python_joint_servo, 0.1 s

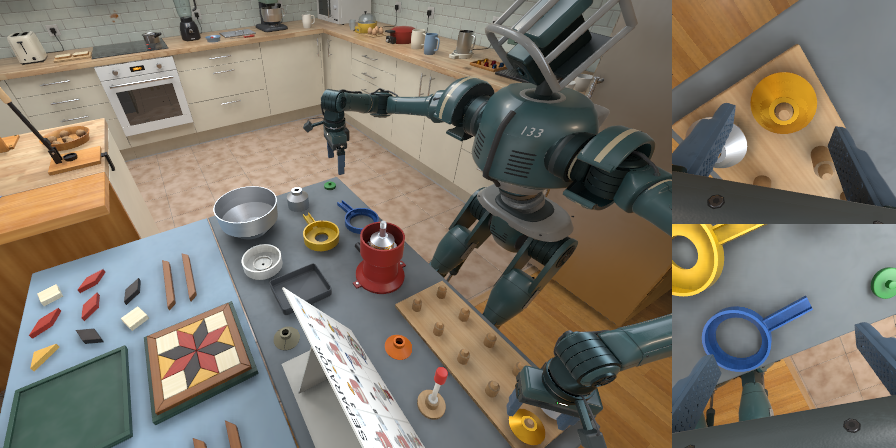R joints 47 71 -31 108 83 -110 40, 400 -402 212, 1 0 -100, -20 -98 0, 110. L joints 83 75 -98 95 -93 75 -115, 430 441 84, 1 -1 -100, 71 -71 1, 77. Torso joints 365. Base. Camera 863 500 779, -35 -69 -64, -88 48 -4
right.servo_j([0.826, 1.246, -0.549, 1.884, 1.441, -1.918, 0.696])
right.gripper.move(0.110)
left.servo_j([1.456, 1.310, -1.711, 1.653, -1.620, 1.310, -2.006])
left.gripper.move(0.077)
torso.move(0.365)
base.move(0.000, 0.000, 0.000)

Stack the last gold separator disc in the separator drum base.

left.servo_j([1.423, 1.297, -1.721, 1.636, -1.629, 1.270, -2.007])
